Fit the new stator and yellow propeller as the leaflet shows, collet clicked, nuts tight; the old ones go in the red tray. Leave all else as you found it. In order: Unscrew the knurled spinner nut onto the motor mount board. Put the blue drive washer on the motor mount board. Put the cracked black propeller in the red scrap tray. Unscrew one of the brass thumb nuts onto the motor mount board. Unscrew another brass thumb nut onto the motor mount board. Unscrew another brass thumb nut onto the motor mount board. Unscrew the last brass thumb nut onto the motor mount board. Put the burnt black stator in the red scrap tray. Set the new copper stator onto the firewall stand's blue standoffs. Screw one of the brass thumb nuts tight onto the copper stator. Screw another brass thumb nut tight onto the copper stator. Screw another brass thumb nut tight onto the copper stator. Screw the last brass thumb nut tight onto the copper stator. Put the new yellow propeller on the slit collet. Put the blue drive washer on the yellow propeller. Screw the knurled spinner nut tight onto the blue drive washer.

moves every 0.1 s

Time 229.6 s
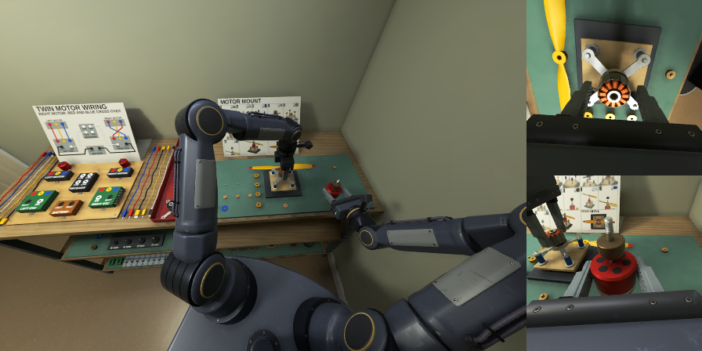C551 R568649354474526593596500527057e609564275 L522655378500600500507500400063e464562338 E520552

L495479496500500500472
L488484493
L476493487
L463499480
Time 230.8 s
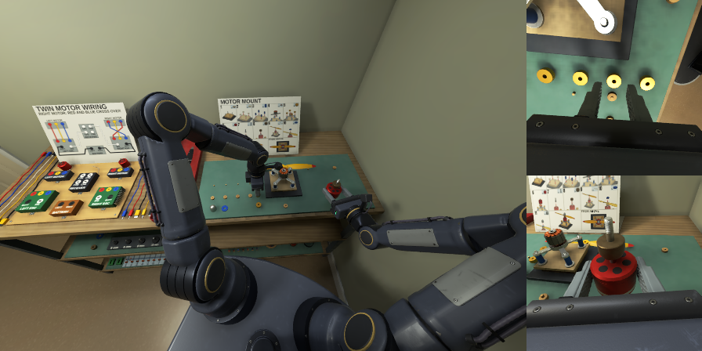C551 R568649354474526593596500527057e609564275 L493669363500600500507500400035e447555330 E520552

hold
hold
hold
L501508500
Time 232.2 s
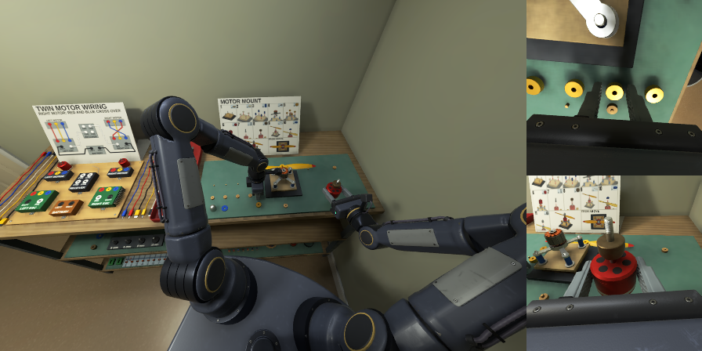C551 R568648354474526593596500527057e609563275 L493677363500600500507500400035e449559335 E520552

hold
hold
L500500499
hold
hold
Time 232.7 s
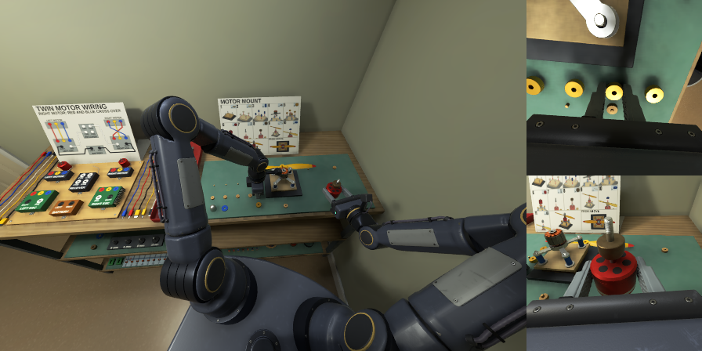C551 R568648354474526593596500527057e609563275 L493677363500600500507500400023e449559335 E520552

L500490499
L500482499500498500500
L500482499500489500500
L500487499500478500500
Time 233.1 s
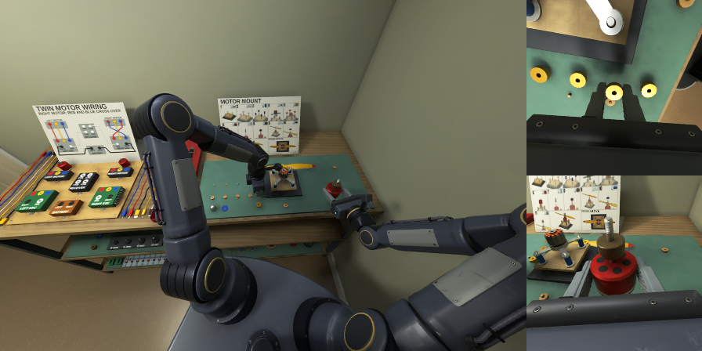C551 R568648354474526593596500527057e609563275 L493671363500600500514500401023e448556332 E520552

L501486500500465499500
L501483500500454500500
L502480500500449500500
L503480500500447500500
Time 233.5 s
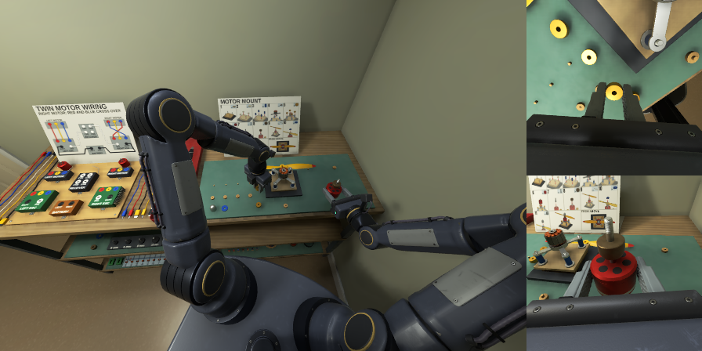C551 R568648354474526593596500527057e609563275 L494663363500600500578500437023e451551326 E520552

L505480501500445500500
L506481501500445500500
L507482501500446500500
L509484501500447500500
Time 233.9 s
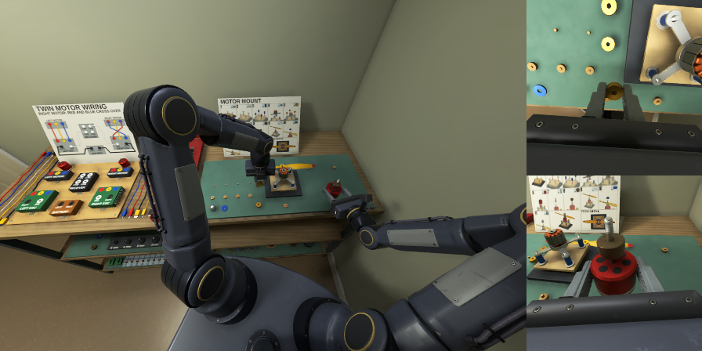C551 R568648354474526593596500527057e609563275 L497655364500600500599500515023e456546320 E520552

L511485502500446500500
L513486503500446500500e514496494
L514488503500446500500e515497496
L516490504501445500500
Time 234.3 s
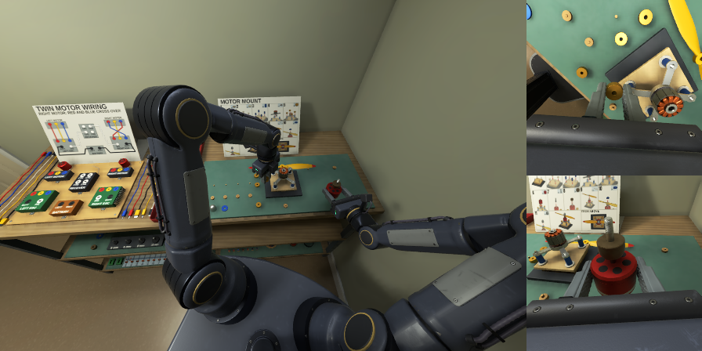C551 R568649354474526593596500527057e609564275 L502650365500600500564500577023e463544317 E520552

L517493504501446500500
L516495503500449499500
L513496502500457499500
L511497502500468500500
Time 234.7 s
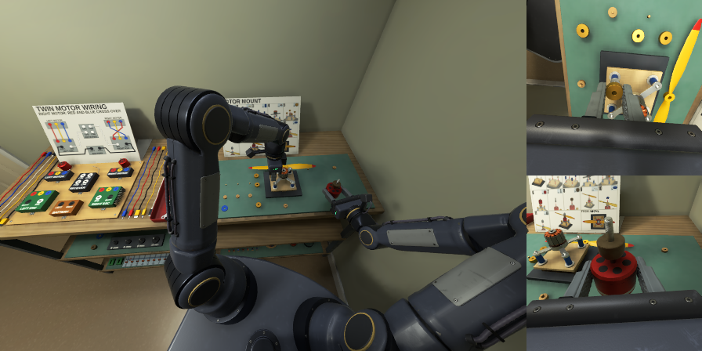C551 R568649354474526593596500527057e609564275 L510648367500600500487500599023e472544315 E520552

L509500502500482500500
L508502502501494500500
hold
L500500499500500500500
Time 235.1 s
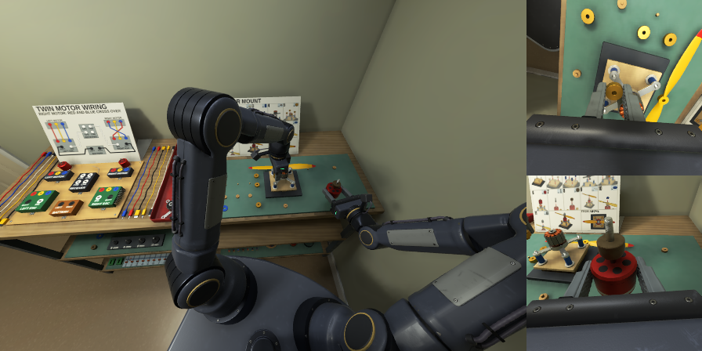C551 R568649354474526593596500527057e609564275 L513649368500600500477500597023e476545315 E520552

L499499499
hold
L499500499
L499507499
L498514500
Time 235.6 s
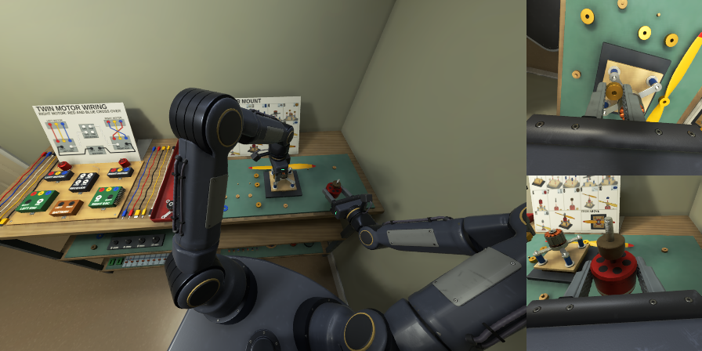C551 R568649354474526593596500527057e609564275 L513650368500600500477500597023e476545316 E520552

L498517500
L499516499
L500512498
L499509499
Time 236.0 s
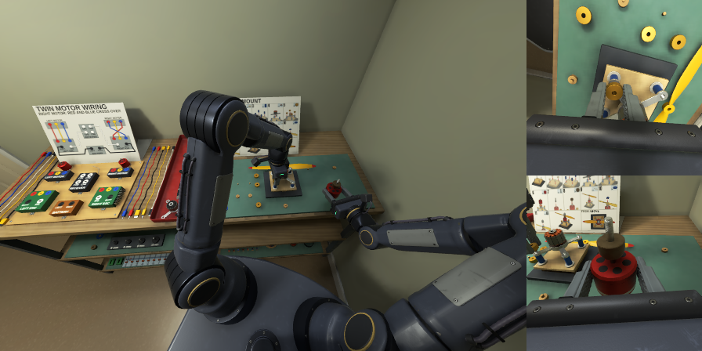C551 R568649354474526593596500527057e609564275 L513658368500600500477500597023e479547319 E520552

hold
hold
L499500499500524500500
L499500499500549500500
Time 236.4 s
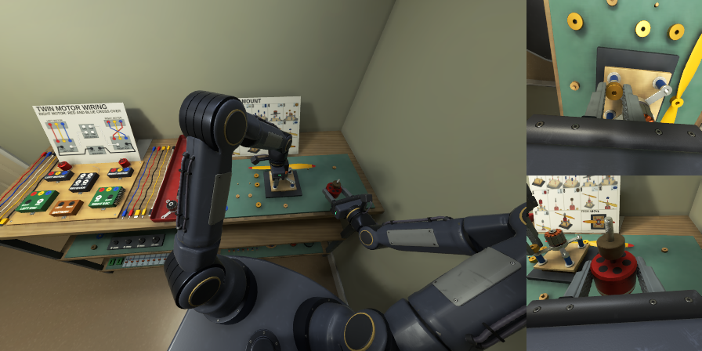C551 R568649354474526593596500527057e609564275 L513658368500600500492500600023e478548320 E520552

L499500499500558500500
L499500499500560500500e481506513
L499500499500558500500
L499500499500559500500
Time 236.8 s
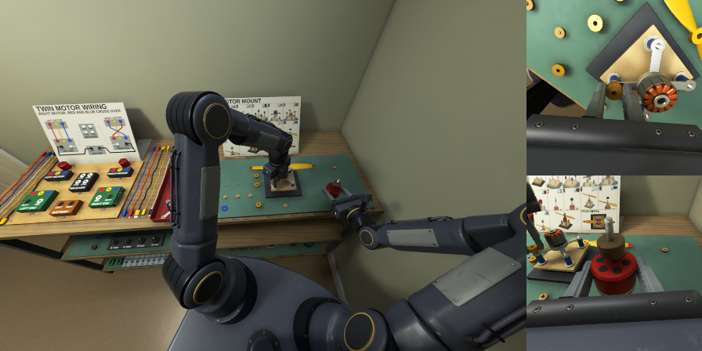C551 R568649354474526593596500527057e609564275 L513658368500600500580500560023e470550324 E520552

L499500499500558500500
L499500499500559500500
L499500499500559500500
L499500499500559500500
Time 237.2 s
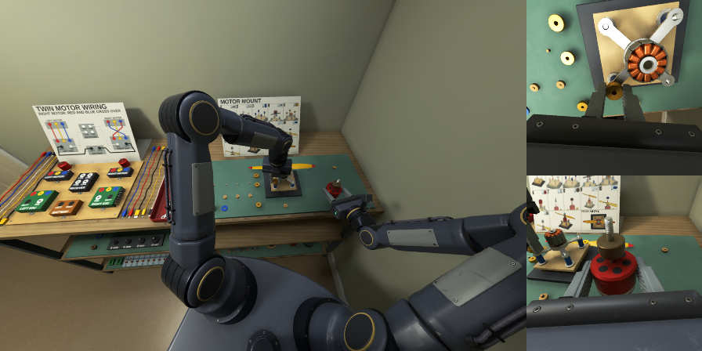C551 R568649354474526593596500527057e609564275 L513658368500600500597500476023e464552328 E520552

L499500499500558500500
L498500499500559500500
L498500499500558500500e485510511
L498500499500560500500
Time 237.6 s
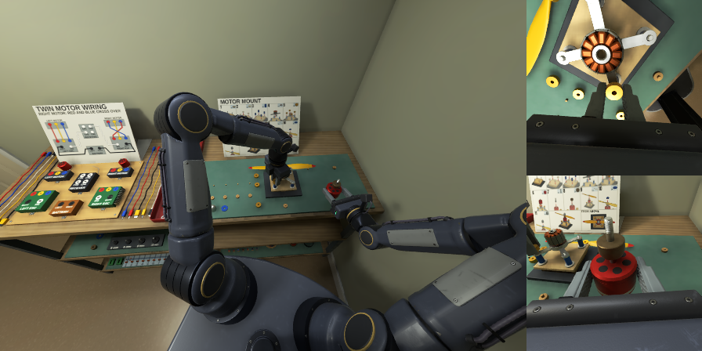C551 R568649354474526593596500527057e609564275 L513658368500600500542500409023e458555332 E520552

L498500499500559500500
L498500499500558500500
L498500499500558500500
L499500500500558500500
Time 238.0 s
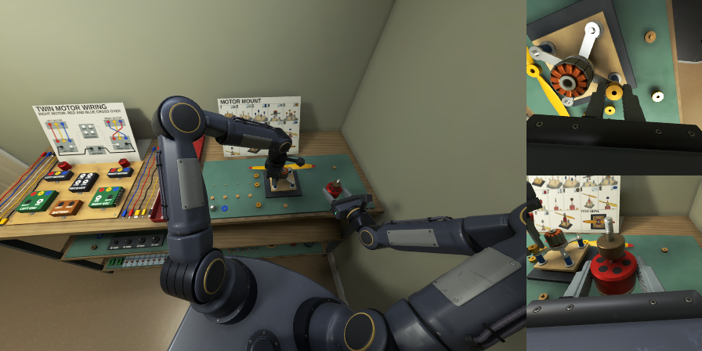C551 R568649354474526593596500527057e609564275 L513658368500600500455500410023e453560336 E520552

L499500500500558500500
L499500500500560500500e489514510
L499500500500559500500
L499500500500559500500
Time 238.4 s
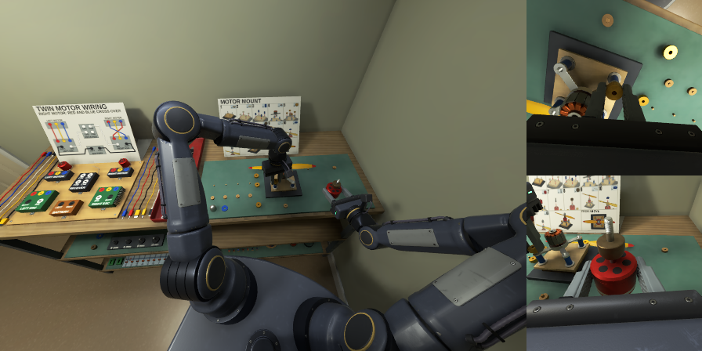C551 R568649354474526593596500527057e609564275 L513658368500600500402500480023e448565340 E520552

L499501500501559500500
L499501500501554500500
L499500500500533500500
L499500500500511500500
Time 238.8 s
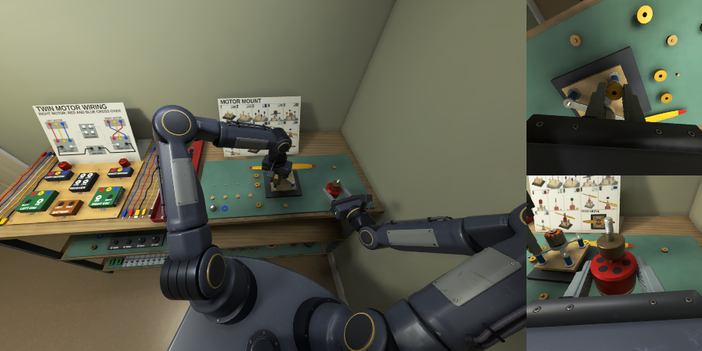C551 R568649354474526593596500527057e609564275 L513658368500600500409500540023e445569342 E520552

hold
hold
L499501500500499500510
L499501500500499500509e499504502
hold
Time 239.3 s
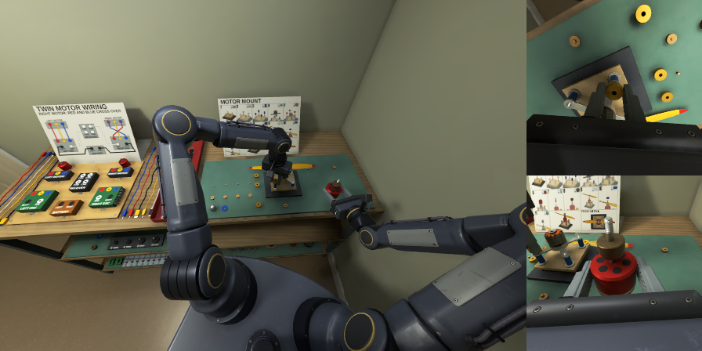C551 R568649354474526593596500527057e609564275 L513658368500600500409500542031e445569342 E520552

hold
L500499498501496500500
L500499498500475500500
L500499499500453500500
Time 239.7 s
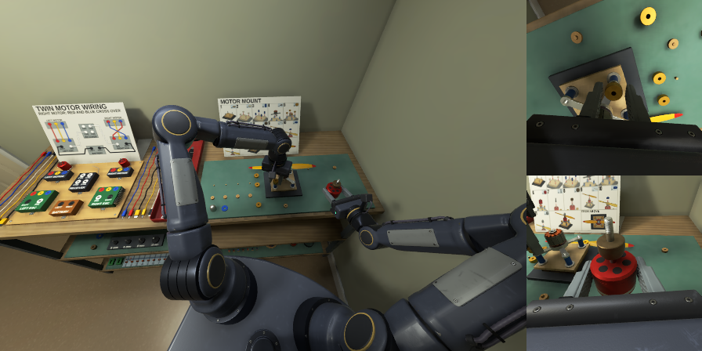C551 R568648354474526593596500527057e609563275 L513659368500600500406500535032e446568342 E520552

L500499499500444500500
L499499499500442500500
L499499499500441500500e509490495
L500498499500441500500
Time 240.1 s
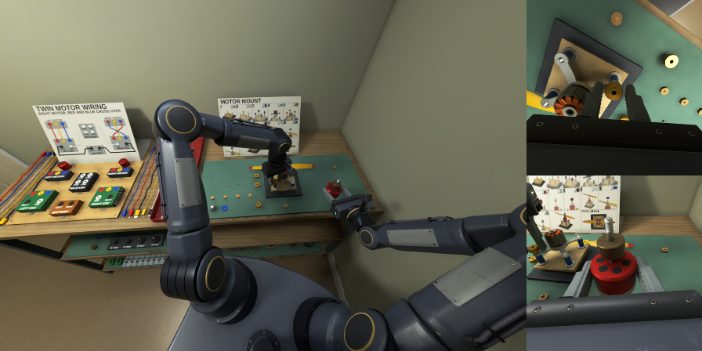C551 R568649354474526593596500527057e609564275 L513659368500600500418500443032e450563339 E520552

L500499499500441500500
L499500499500442500500
L499499499500441500500
L500499499500442500500
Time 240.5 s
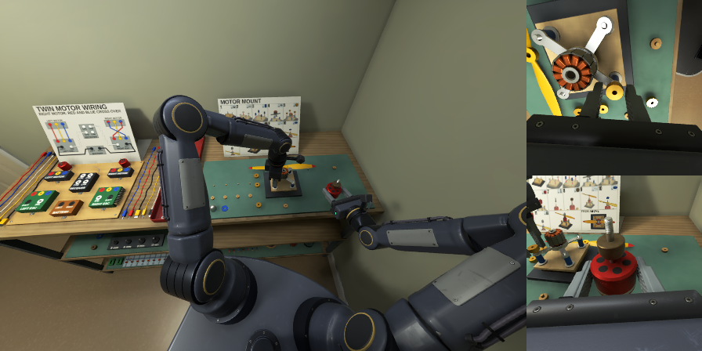C551 R568649354474526593596500527057e609564275 L513659368500600500493500400032e455558335 E520552

L500499499500441500500e511493493
L499499499500441500500
L499499499500442500500
L499499499500442500500
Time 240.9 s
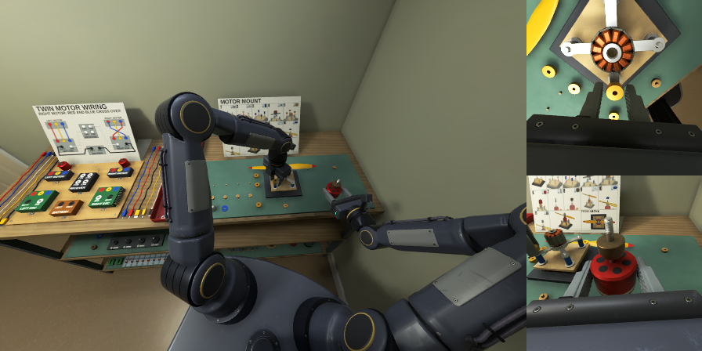C551 R568649354474526593596500527057e609564275 L513659368500600500574500432032e460554331 E520552

L499499499500441500500
L500499499500442500500
L500499499500442500500
L499500499500442500500e512496494
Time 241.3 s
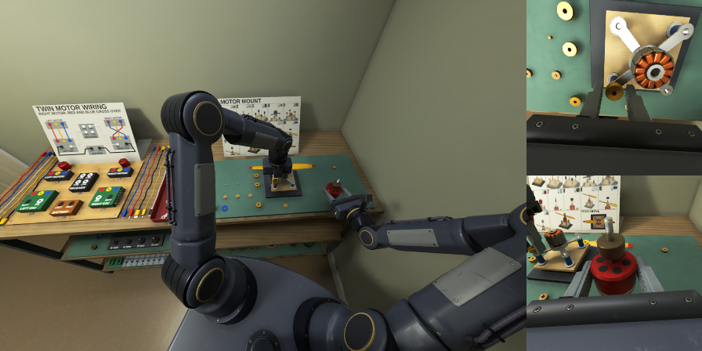C551 R568649354474526593596500527057e609564275 L513659368500600500599500516032e467551327 E520552

L499500499500442500500
L499499499500441500500
L500499499501442500500
L499499499501442500500
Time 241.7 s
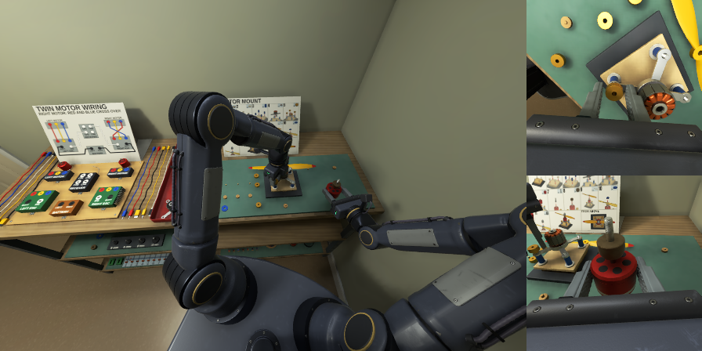C551 R568649354474526593596500527057e609564275 L513659368500600500550500587032e473549323 E520552

L499499499500441500500
L500500499500445500469
L500500500500466500500
L499499500500489500500
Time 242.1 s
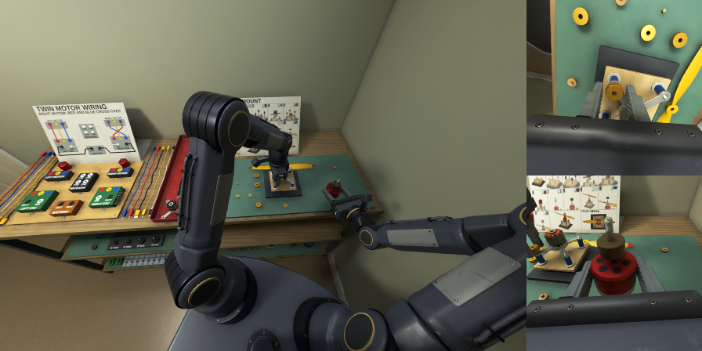C551 R568649354474526593596500527057e609564275 L513659368500600500481500598032e479548319 E520552

hold
hold
hold
L499499500501504500500
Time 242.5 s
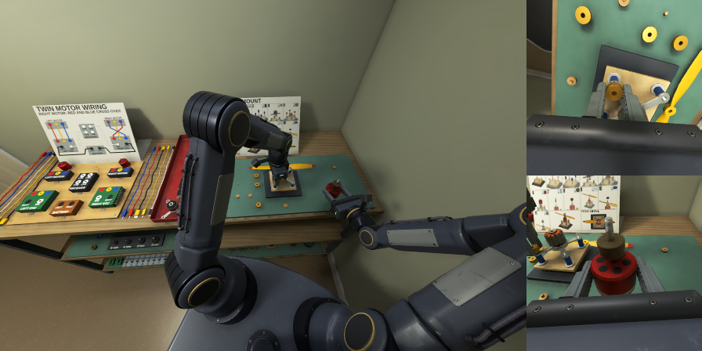C551 R568649354474526593596500527057e609564275 L513659368500600500477500597023e479548320 E520552

L499499499501525500500e489502506
L499499499500547500500
L499499499500556499500
L499499499500558499500
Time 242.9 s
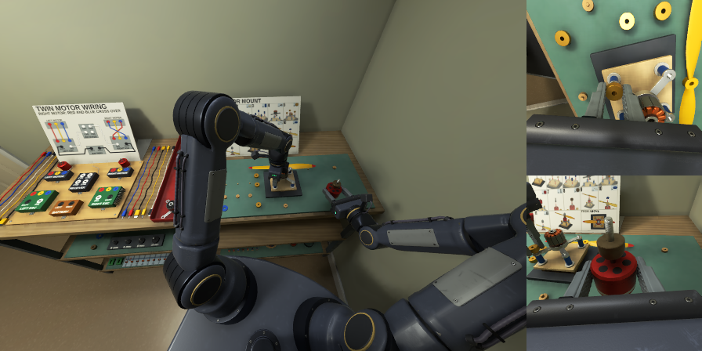C551 R568648354474526593596500527057e609563275 L513658368500600500535500594023e473549322 E520552

L499499499500559500500
L499499499500558500500
L499499499500560500500
L499500499500559500500
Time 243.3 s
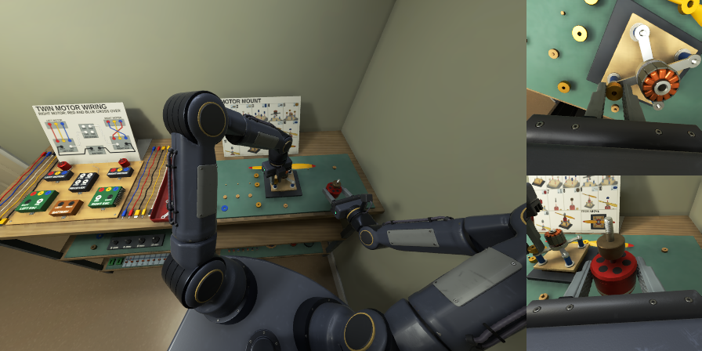C551 R568648354474526593596500527057e609563275 L513659368500600500595500530023e467551327 E520552

L499500499500557500500
L499500499500557500500
L499500499500559500500
L499499499500559500500e485510511
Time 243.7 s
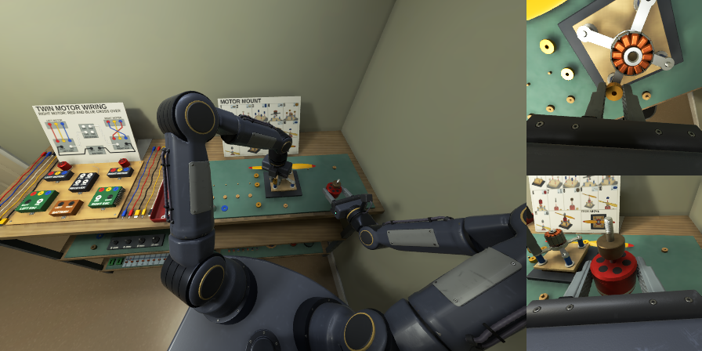C551 R568648354474526593596500527057e609563275 L513659368500600500589500454023e461554330 E520552

L499499499500558500500
L499500499500558500500
L499500499500558500500
L499500499500558500500
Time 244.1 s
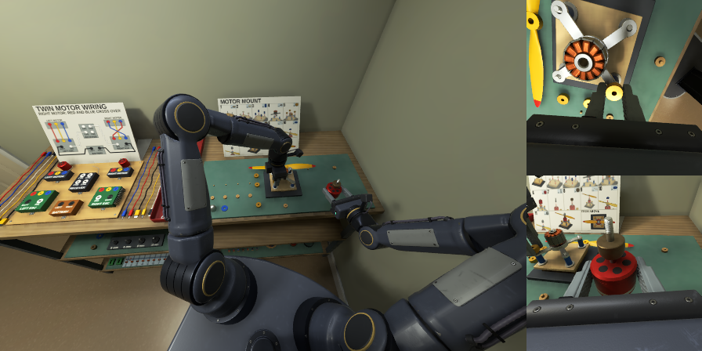C551 R568648354474526593596500527057e609563275 L513659368500600500509500400023e455558334 E520552

L499500499500559500500
L499499499500559500500
L499500499501557500500e488513510
L499500500501558500500
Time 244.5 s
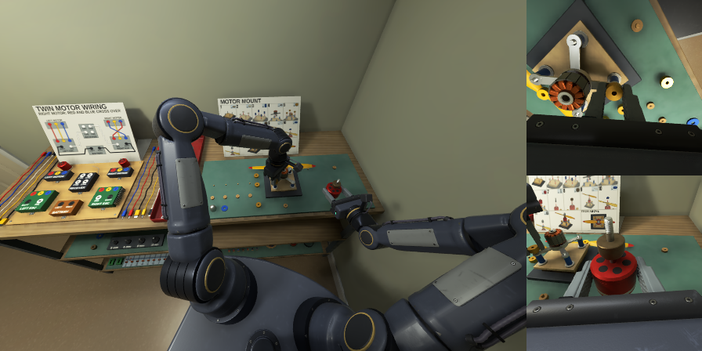C551 R568649354474526593596500527057e609564275 L513659368500600500428500431023e450562338 E520552

L499500500500559500500
L499500500500558500500
L499500500500558500500
L499500500500554500500
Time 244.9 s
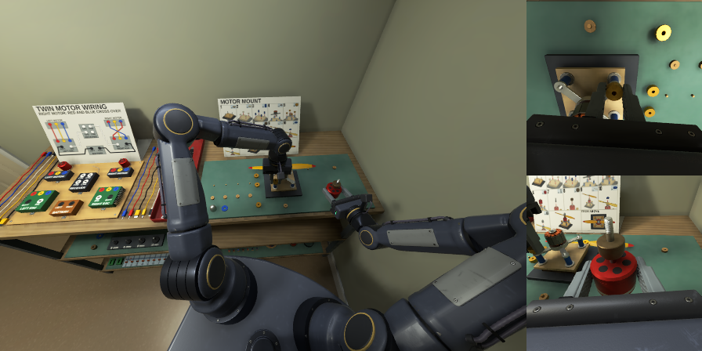C551 R568649354474526593596500527057e609564275 L513659368500600500401500513023e446568342 E520552

L499500500500534500500
hold
hold
hold
L499500500500500500510
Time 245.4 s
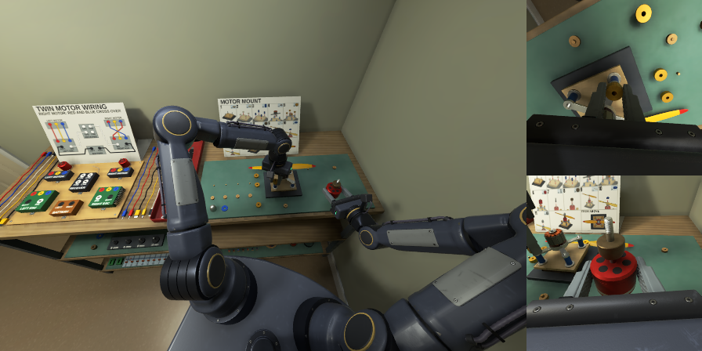C551 R568649354474526593596500527057e609564275 L513659368500600500409500542023e445569342 E520552

L499500500500500500509
L499499500500499500500
L499499499
L500499498500486500500
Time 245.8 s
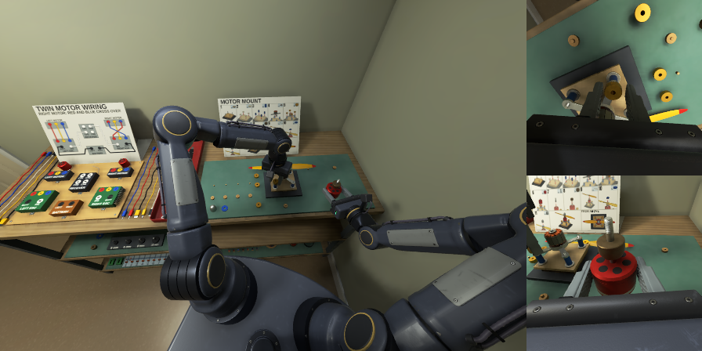C551 R568649354474526593596500527057e609564275 L513659368500600500409500542032e445569342 E520552

L500500498500463500500e505495497
L500499499500446500500
L499499499500442500500
L500499499501442500500
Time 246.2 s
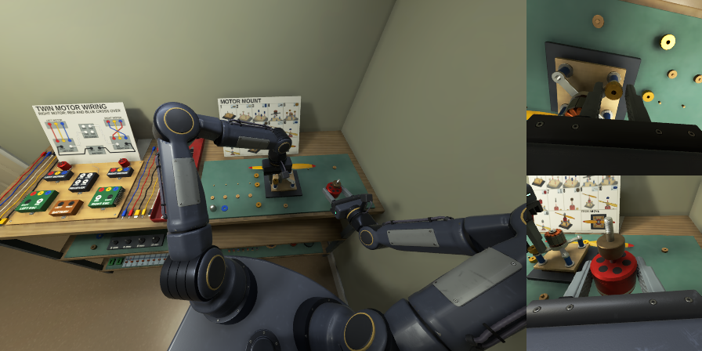C551 R568648354474526593596500527057e609563275 L513659368500600500403500474032e448565340 E520552

L500499499501440500500
L499499499500441500500e509491495
L499499499500441500500
L500499499500442500500
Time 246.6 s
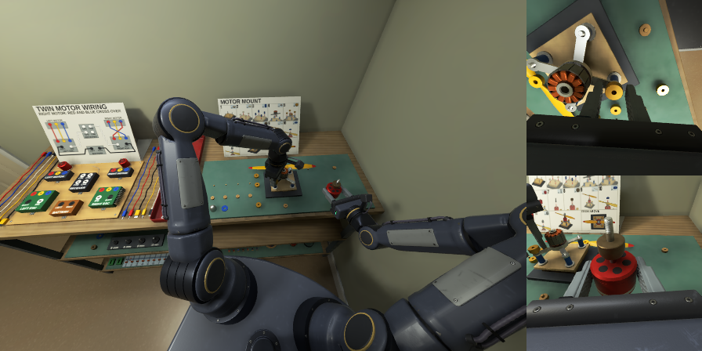C551 R568649354474526593596500527057e609564275 L513659368500600500451500413032e453560337 E520552

L500499499500442499500
L499499499500441499500
L499499499500442500500
L500499499500441500500
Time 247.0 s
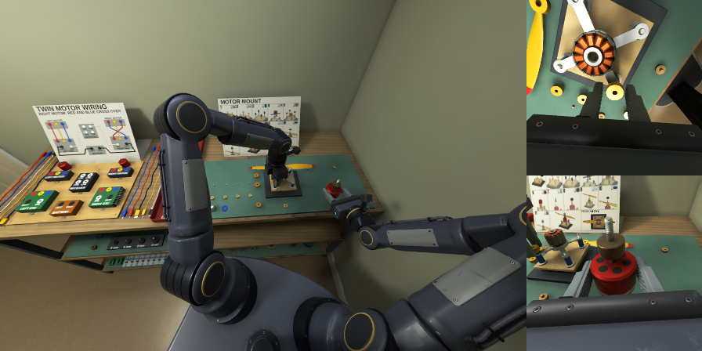C551 R568649354474526593596500527057e609564275 L513659368500600500548500412032e458556333 E520552

L500500499500441500500
L499500499500441500500e511495494
L499499499500441500500
L499499499500441500500
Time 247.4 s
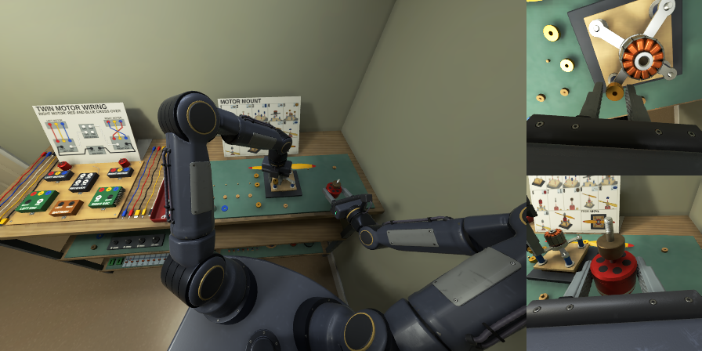C551 R568649354474526593596500527057e609564275 L513659368500600500596500472032e463553329 E520552

L500499499500442500500
L500499499500441499500
L499499499500442499500
L499499499500441500500
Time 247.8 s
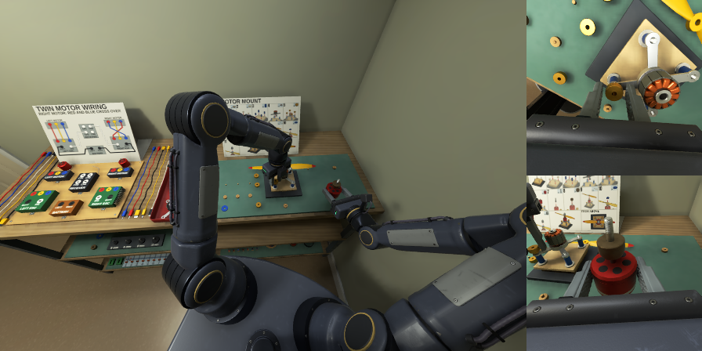C551 R568649354474526593596500527057e609564275 L513659368500600500582500557032e470550325 E520552

L499499499500442500500
L500499499500442500500e515498493
L499500499500441500500
L499500500500455500469
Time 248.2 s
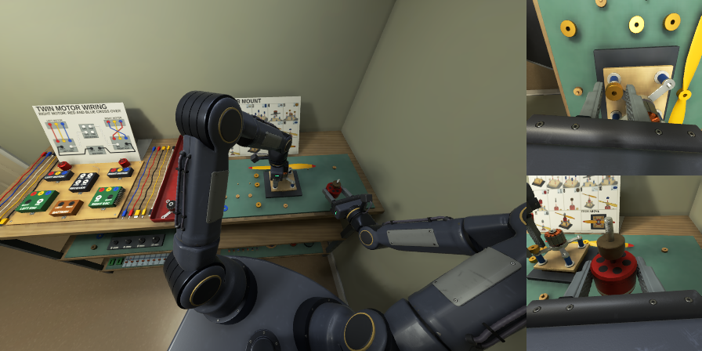C551 R568649354474526593596500527057e609564275 L513659368500600500507500600032e477548321 E520552

L499499499500478500500
L499499499
hold
hold
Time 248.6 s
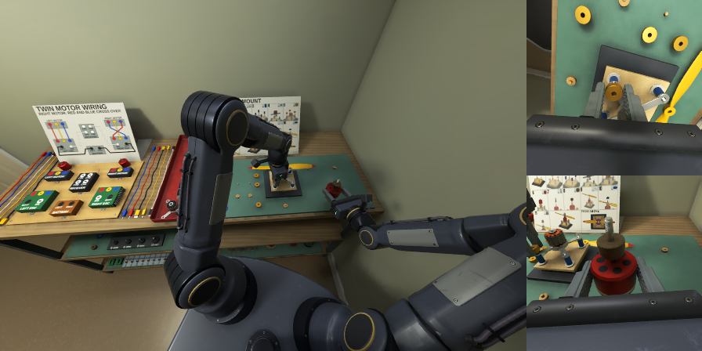C551 R568649354474526593596500527057e609564275 L513659368500600500476500597024e478548320 E520552

hold
L499499500501514500500
L499500500501537500500
L499500499500553500500
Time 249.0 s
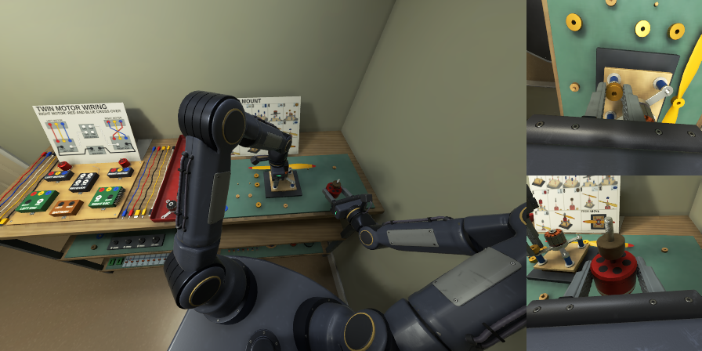C551 R568649354474526593596500527057e609564275 L513659368500600500503500600023e476548321 E520552

L499500499500557500500
L499500499500559500500
L499500499500559500500
L499500499500559500500e483507512
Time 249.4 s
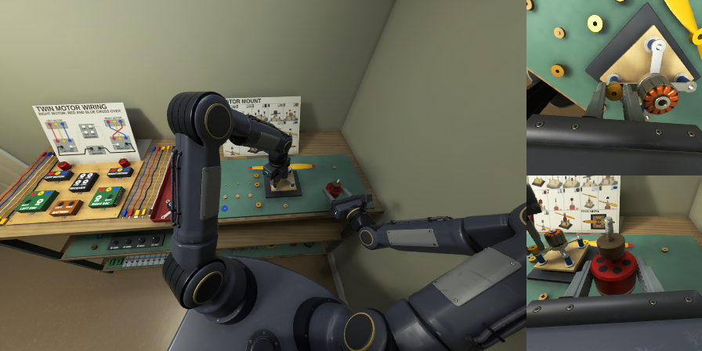C551 R568649354474526593596500527057e609564275 L513659368500600500572500569023e470550325 E520552

L499500499500558500500
L499500499500558500500
L499500499500559500500
L499500499500559500500
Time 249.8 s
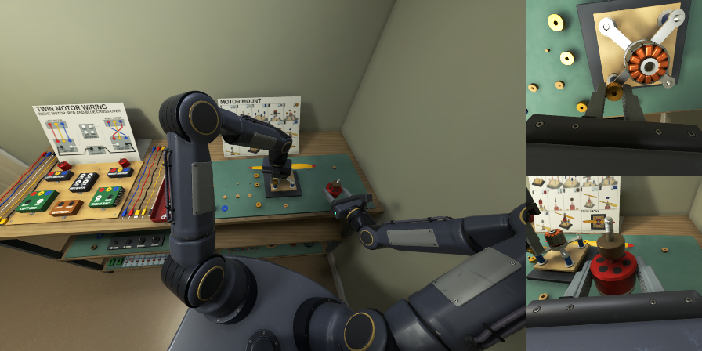C551 R568649354474526593596500527057e609564275 L513659368500600500597500476023e463553329 E520552

L499500499500559500500
L498500499500558500500
L498500499500558500500
L498500499500559500500e487512511
